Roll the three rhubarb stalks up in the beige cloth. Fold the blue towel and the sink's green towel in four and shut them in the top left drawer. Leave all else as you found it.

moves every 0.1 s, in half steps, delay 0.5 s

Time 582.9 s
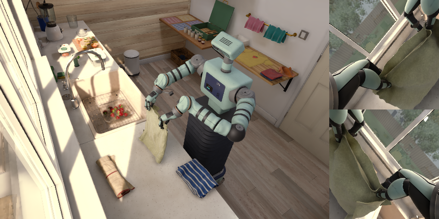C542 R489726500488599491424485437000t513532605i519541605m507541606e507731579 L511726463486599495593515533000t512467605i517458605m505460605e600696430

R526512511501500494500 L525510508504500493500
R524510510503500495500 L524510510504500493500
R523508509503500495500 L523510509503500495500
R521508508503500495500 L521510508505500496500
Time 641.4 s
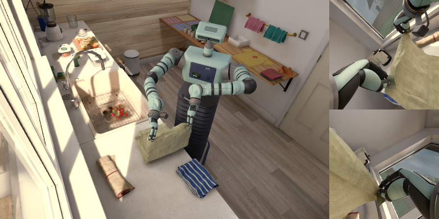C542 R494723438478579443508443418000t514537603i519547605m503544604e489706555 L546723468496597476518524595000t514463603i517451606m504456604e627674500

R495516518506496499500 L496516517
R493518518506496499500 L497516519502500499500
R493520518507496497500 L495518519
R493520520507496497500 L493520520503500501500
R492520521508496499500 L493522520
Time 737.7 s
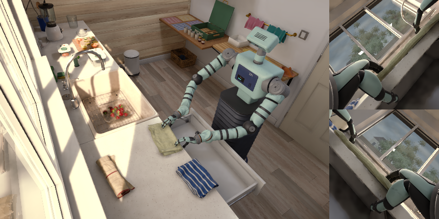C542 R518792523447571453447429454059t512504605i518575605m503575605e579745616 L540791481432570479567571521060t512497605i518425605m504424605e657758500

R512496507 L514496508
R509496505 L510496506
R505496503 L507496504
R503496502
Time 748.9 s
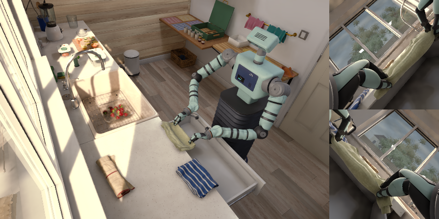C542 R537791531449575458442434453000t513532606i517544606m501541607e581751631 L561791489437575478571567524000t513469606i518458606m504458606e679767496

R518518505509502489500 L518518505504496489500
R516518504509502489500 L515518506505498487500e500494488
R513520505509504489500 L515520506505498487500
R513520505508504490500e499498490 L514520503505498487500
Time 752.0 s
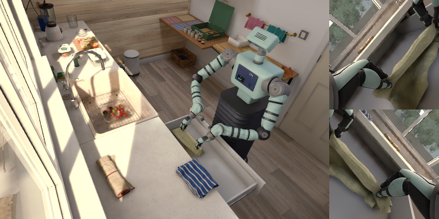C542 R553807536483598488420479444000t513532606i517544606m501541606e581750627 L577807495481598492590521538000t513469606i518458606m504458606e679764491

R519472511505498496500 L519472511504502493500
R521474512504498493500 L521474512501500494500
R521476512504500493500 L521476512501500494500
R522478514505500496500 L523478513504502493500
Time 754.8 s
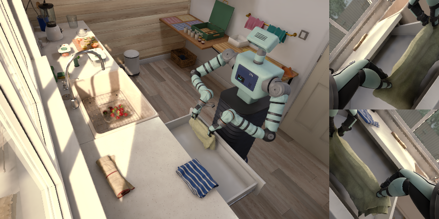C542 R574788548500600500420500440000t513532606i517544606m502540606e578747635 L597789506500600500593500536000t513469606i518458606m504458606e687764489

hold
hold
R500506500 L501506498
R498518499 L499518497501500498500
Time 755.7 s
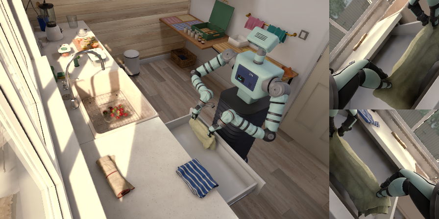C542 R574791547500600500420500440000t513532606i517544606m502540606e579748635 L597791506500600500593500536000t513469606i518458606m504458606e687764489

R484504491502500497500 L484506491502500497500
R480504491502500497500 L481504489502500497500
R478504490502500497500e490486485 L479502488502500497500
R476504489504500497500 L479504488502500497500
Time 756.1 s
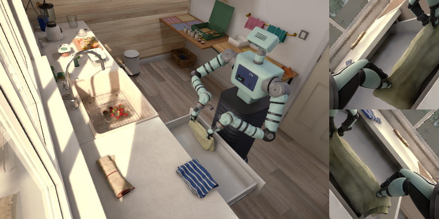C542 R572795546502600502420503440000t513532606i517544606m502540606e579749634 L595795505502600501593498536000t513469606i518458606m504458606e686764489

R476502489504500497500 L477504487503500495500
R479504488502500497500 L477504487501500494500
R479506488502500497500 L479506488500500496500
R478508490503500495500 L481508489502500497500
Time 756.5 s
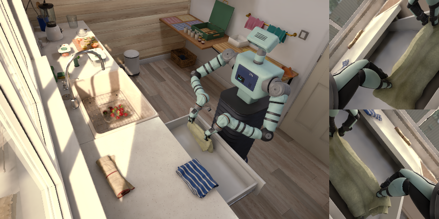C542 R568796544506600504420507440000t513532606i517544606m502540606e578747632 L591797503505600502593494536000t513469606i518458606m504458606e681763489

R478512490503500495500 L481512489502500497500
R477514487504500497500 L479514488500500496500
R477516487504500497500 L479516488501500494500
R478518490503500495500 L479516488503500495500
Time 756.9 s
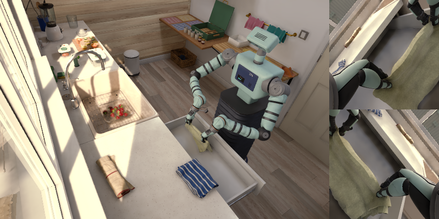C542 R563798541508599506421510440000t513532606i517544606m502540606e577745628 L586799500509600504593490536000t513469606i518458606m504458606e676761489

R478516490503500495500 L479518488503500495500
R478516490504500497500 L479518488501500494500
R482516492504500497500 L483516490500500496500
R483514493502500497500 L485512494502500497500
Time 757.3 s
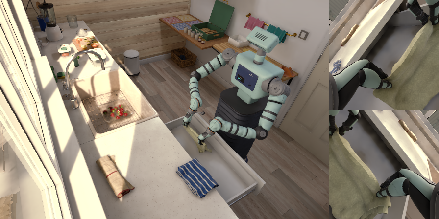C542 R558802538512599509421515440000t513532606i517544606m502540606e577744623 L581802497513599505592486536000t513469606i518458606m504458606e670759489

R488510493502500497500 L488510493
hold
R500498500 L500498500
R501496503 L502496501
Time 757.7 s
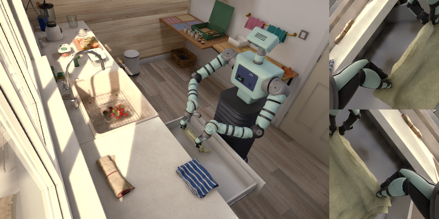C542 R553807536515598512422519441000t513532606i517544606m502540606e578744617 L577807495517598507592481536000t513469606i518458606m504458606e664757491

hold
hold
R498504499 L498504499499500497500
R495510497 L495510497
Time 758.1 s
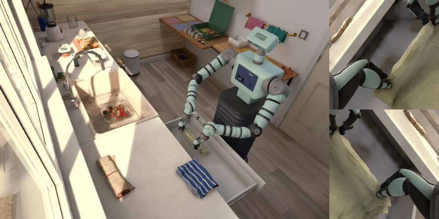C542 R551808535517598513422521441000t513532606i517544606m502540606e578743614 L575809494518598508591480536000t513469606i518458606m504458606e662756491

R492512498501500498500 L493512496501500498500
R492514498 L494514494
R491514495501500498500 L492514493501500498500
R490516494503500499500 L491514495
R489516496503500499500 L491516495501502498500
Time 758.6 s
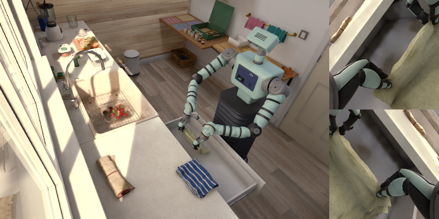C542 R551810535517598513422521441000t513532606i517544606m502540606e579743613 L574810493520598507591479536000t513469606i518458606m504458606e661756492

R490514497501500498500 L490516494
R490514494501500498500 L488514493499500497500
R487514495 L488512493
R485512494500500500500 L486512492501500498500
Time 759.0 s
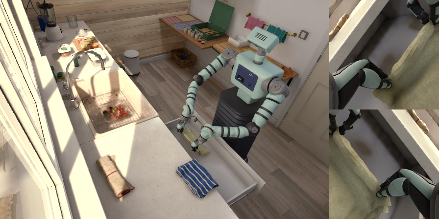C542 R548814533519597514422523441000t513532606i517544606m502540606e581743609 L572814492521597508591477535000t513469606i518458606m504458606e657755494

R486512492 L486512492
R486510492501500498500 L488510493
R490506497 L491508495
hold
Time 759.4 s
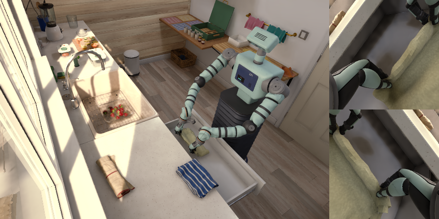C542 R546818532520597515423525442000t513532606i517544606m502540606e584743602 L569818490523597509590476535000t513469606i518458606m504458606e652752496

R503496504501500503500
L501496503
hold
hold
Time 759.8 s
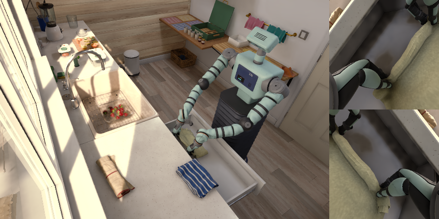C542 R542821530522596515423527442000t513532606i517544606m502540606e590739590 L566821488523597510590475535000t513469606i518458606m504458606e646749499

hold
hold
L503494502
hold
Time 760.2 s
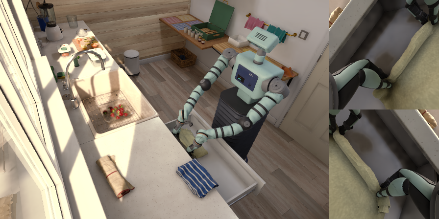C542 R542821529521597516423526442000t513532606i517544606m502540606e591738589 L565822488523597509590475535000t513469606i518458606m504458606e646749500

hold
L503496502
hold
hold
Rt502526490i499485494m503492496e511492483
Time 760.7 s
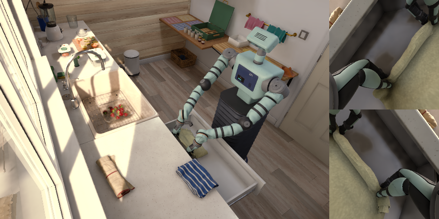C542 R542821529521597516423526442000t513532606i517544606m502540606e591738589 L565821489523597509590475535000t513469606i518458606m504458606e646749499

R503496504t501512496i500496498m501502498
Rt499493499i500513501m500514500
Rt498486498i499514499m499517499
Rt499483498i499520499m500516499
Rt500487498i500514497m500512499
Rt500494500i500507499m500506500
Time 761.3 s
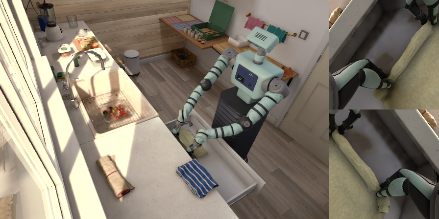C542 R542821530521597516423526442000t515532606i520544606m505542607e592737587 L565821488523597509590475535000t513469606i518458606m504458606e646749499

Rt500499500
hold
hold
hold
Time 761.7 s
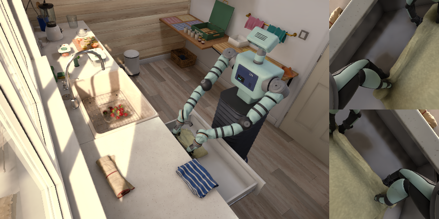C542 R542821530521597516423526442029t513518604i518560605m503559605e592737587 L565822488523597509590475535000t513469606i518458605m504458606e646749500

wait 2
Re508494486
hold
R504494505
hold
Re497502505
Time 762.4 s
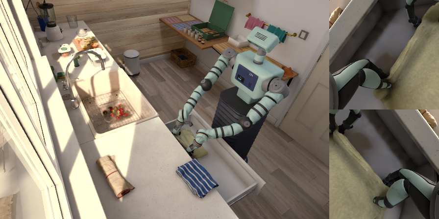C542 R542821530521597516423526442032t513517604i518562605m503562605e592737587 L565822488523597509590475535000t513469606i518458605m504458606e646749499

R503494504
R502494505e483510523
R504494505e482510524
hold
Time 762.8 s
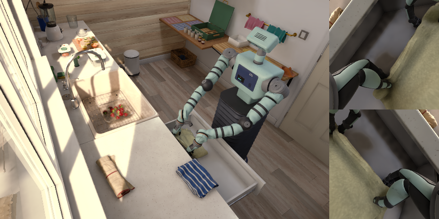C542 R542821530521597516423526442032t513517604i518562605m503562605e594736584 L565821488523597509590475535000t513469606i518458605m504458606e646749499

R504490505
R503482502
R503474504499500502500
R504466505496500503500
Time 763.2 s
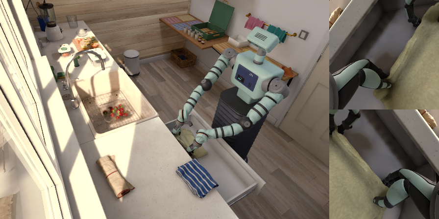C542 R542821530521597516423526442032t513517604i518562605m503562605e591738588 L565822489523597509590475535000t513469606i518458605m504458606e646749499

R508464507495500504500
R508470507495500504500
R514478508495500504500
R523484513494500506500
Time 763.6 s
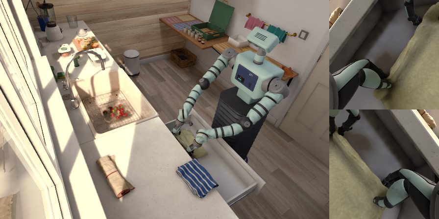C542 R542819529520597516423525442032t513517604i518562605m503562605e586738594 L565822488523597509590475535000t513469606i518458605m504458606e646749499

R534490521492502510500
R544494529491504511500
R547494531492504510500
R544494527493504508500
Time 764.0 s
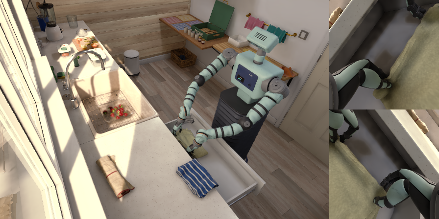C542 R543813530516598512422521441032t513517604i518562605m503562605e580739604 L565822489523597509590475535000t513469606i518458605m504458606e646749499

R535496519494502506500
R517496510
hold
hold
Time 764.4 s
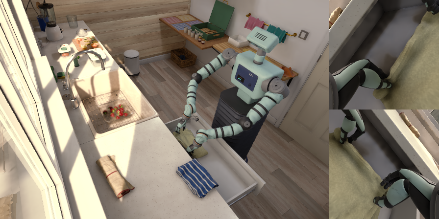C542 R551812536509599506419511442032t513517604i518562605m503562605e577743617 L565821489523597509590475535000t513469606i518458605m504458606e646749499

R505506503499502502500t500502500i500498500m500498500
R510514506498502503500t500505499i500497499m500498499
R514518508497502505500t500502500i500498500m500498500
R514522508497504505500t500506499i500496499m500498499
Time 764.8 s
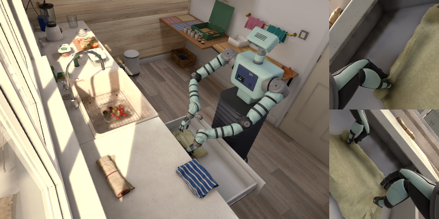C542 R555811538506600504418507443032t513517604i518562605m503562605e578745622 L565821489523597509590475535000t513469606i518458605m504458606e646749499

R510522506498504503500t500499500i500500501m500499500
R509520505498502503500
R507518504
R503518502i500501500
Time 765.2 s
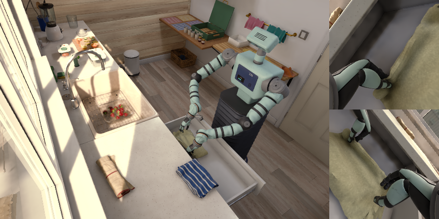C542 R557815539504600502417505444027t513520604i518559605m503560605e579747623 L565821489523597509590475535000t513469606i518458605m504458606e646749499

R502516501
R503514502
R503512502
R502508501
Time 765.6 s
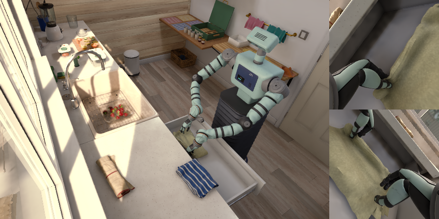C542 R559820540501600501416502445027t513520604i518559606m503559605e582751623 L565822489523597509590475535000t513469606i518458605m504458606e646749499

R502508501
Rm500501501
Rt500499501
hold
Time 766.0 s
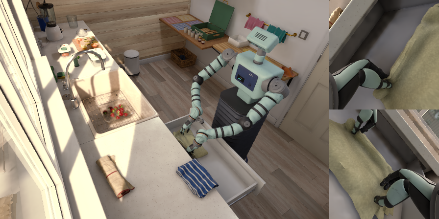C542 R559823540501600501416502445027t513519604i518560605m503559605e583752622 L565821489523597509590475535000t513469606i518458605m504458606e646749499

Rt500501501i500497500m500498501
Rt501505500i500495500m500496500
Rm500495500
R503508504t501506500i500495500m500495500
Rt501506500i500495500m500496500
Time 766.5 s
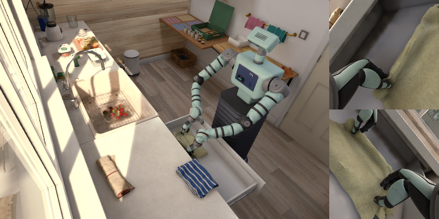C542 R559823540501600501416501445027t512519604i518559605m503559605e583752622 L566821489523597509590475535000t513469606i518458605m504458606e646749500

Ri500495500m500496500
Rt501501500i500494500m500495500
Ri500494499
Ri500493499m500495500
Ri500494499m500495500
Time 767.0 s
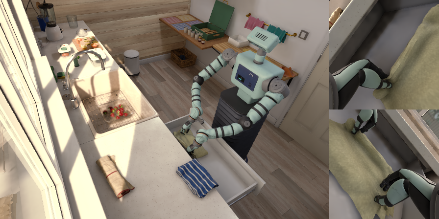C542 R559823540501600501416501445020t512521605i518555605m503554605e583752622 L566821489523597509590475535000t513469606i518458605m504458606e646749500

Ri500495500m500495500
Ri500495500m500495500
Ri500495500m500495500
Ri500495499m500495500
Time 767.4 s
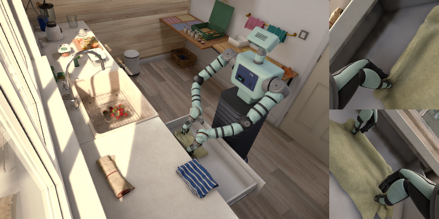C542 R559823540501600501416502445015t512522605i518550605m503549605e583752622 L566821489523597509590475535000t513469606i518458606m504458606e646749500

Ri500495499m500495500
Rt501507499m500499499
Rt502516496i499493497m501497498
Rt503523493i498489495m501494497
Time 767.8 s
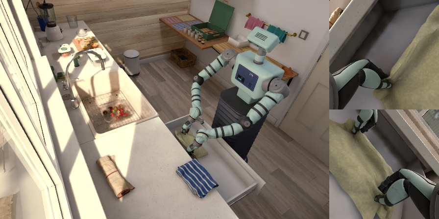C542 R559823540502600501416502445010t512522605i518544606m503544605e583752622 L566821489523597509590475535000t513469606i518458606m504458606e646749499

Rt503524492i498488494m501493496
hold
Rt502522492i497488494m500493496
hold
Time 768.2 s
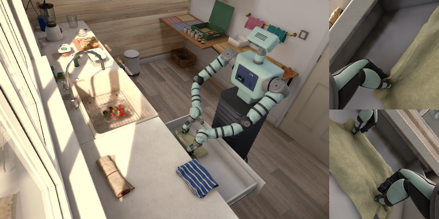C542 R559823540502600501416502445006t512522605i518540605m503541605e583752622 L566821489523597509590475535000t513469606i518458606m504458606e646749500

Ri498487494
hold
R497502505
R494496506m501493497
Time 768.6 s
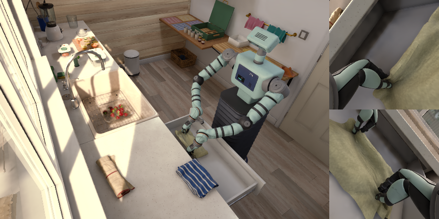C542 R559823540502600501416502445002t512526604i517540605m503541605e583752622 L566821489523597509590475535000t513469606i518458606m504458606e646749500

R493488505t503522493
R494482503
R496482503i498487493m500492496
R498484503t503521492m500491496
R498490503t503521492i498486493
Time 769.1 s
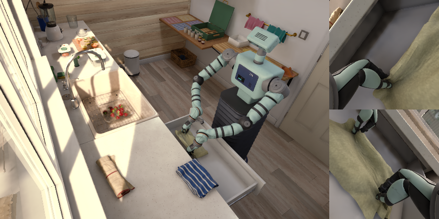C542 R558823540502600501416502445001t512527604i518539605m503541605e583752622 L565821489523597509590475535000t513469606i518458605m504458606e646749499

hold
hold
hold
R498498503t503521492
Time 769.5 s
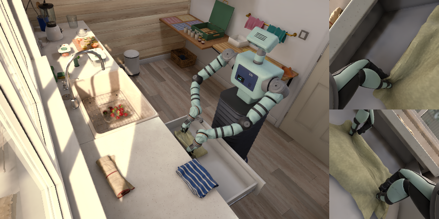C542 R557820540501600501416502445000t512529604i518540605m502540605e582751624 L565821489523597509590475535000t513469606i518458606m504458606e646749499

R494498506
R491498509
R488498509
R488498509
R488500509
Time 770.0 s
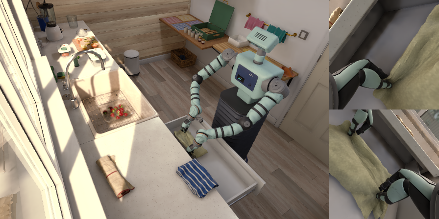C542 R556820541501600501416502445000t512529604i518540605m502539606e582750624 L565821489523597509590475535000t513469606i518458605m504458606e646749499

R490500510
R491498509
hold
hold
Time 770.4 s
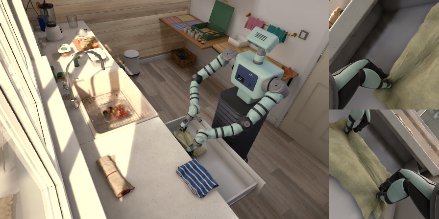C542 R554820542502600501416502445000t512529604i518540605m502539606e581750625 L565821489523597509590475535000t513469606i518458605m504458606e646749499

R500498504
hold
hold
R503500502
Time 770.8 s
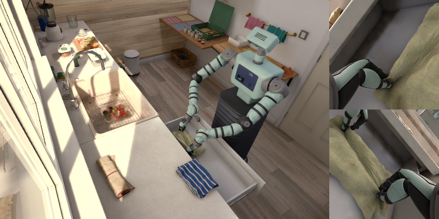C542 R552821543502600501416502445000t512529604i518541605m502539606e580749625 L565821489523597510590475535000t513469606i518458606m504458606e646749499

R505502498
R505504498
R505502498e499496490 Li498515493
R504500497t502514495i499492496m502498498 Lt501482493i499507497m499501498
Rt501501499i500507500m501510500 Lt500500498i500492501m499489500
Rt500492500i500517501m500516500 Lt500513498i500483500m499486499
Rt500490500i500517500m501520500 Lt500517498i499481499m500482499
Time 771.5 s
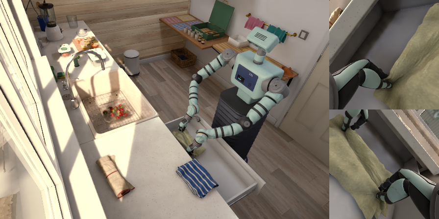C542 R552821543502600501416502445000t512529604i518540605m502539606e581750624 L565821489523597509590475535000t513469606i518458605m504458606e646749499

Rt500490501i500515500m501513500 Lt500517499i499484498m500487500
Ri500506500m501506500 Lt500508500i500493499m500493500
Rt500498500 Li500499500
hold
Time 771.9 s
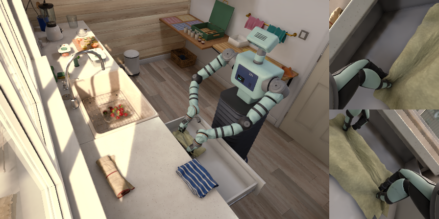C542 R553822542502600501416502445001t513530604i518544605m503544605e581749623 L565822489523597509590475535001t513467605i518454606m504453605e646749499

Ri500499500 Lt500499500
hold
L502496501
hold
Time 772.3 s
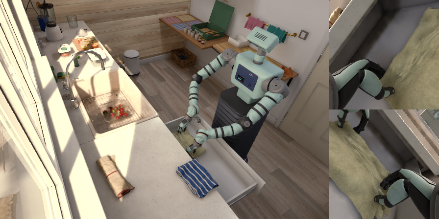C542 R553822542501600501416502445027t513520605i518559605m504559606e581749623 L565821488523597509590475535033t513484604i518437605m503438605e646749499

hold
hold
L502494501
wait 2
L502496501
R502496501
R502494501t500498501i500502500m500502500
R502492501 L503492502
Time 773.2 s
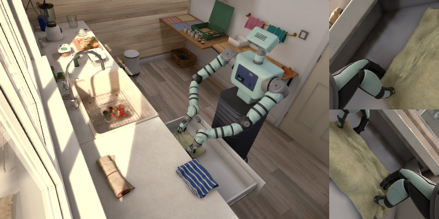C542 R553822542501600501416502445026t513520604i518559606m504559606e581749623 L565821488523597509590475535032t513483604i518439605m503438605e646748499

R503488502t500499500 L503488502
R503482502 L504482500499500502500
R502476501 L506476501
R503472499 L506472501498500503500
R504470500 L507470504
R504468500 L507468504498500503500
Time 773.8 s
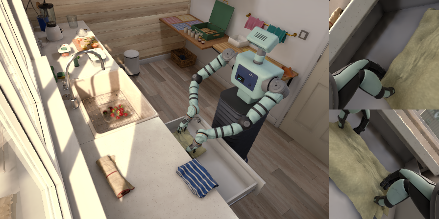C542 R553821542501600501416502445030t512518605i518560606m504561606e580749624 L565821489523597509590475535032t513483604i518439605m503438605e646749499

R505468498t500497500i500502500m500502500 L507468504499500506500t500503500i500497500m500497500
R505468498t500495500i500505500m500505500 L512466502498500508500t500504500i500496500m500496500
R506466497499500502500t500495500 L520462502496500511500
R510464494497498505500 L526458503494500515500e546514471
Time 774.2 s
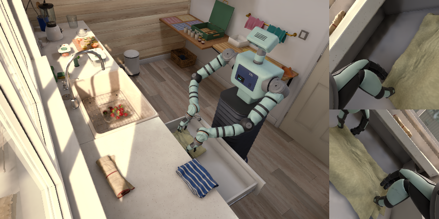C542 R553816542501600501416502445030t513518604i518560606m504561606e579747626 L566816489521597508591477535032t513483604i518439605m503438605e650750496

R511462492496498507500 L533456502493500517500
R511462492494498506500e492490502 L536456502495500518500
R511464492493496508500 L536458502495500518500
R510468494496496507500 L531462501493500517500
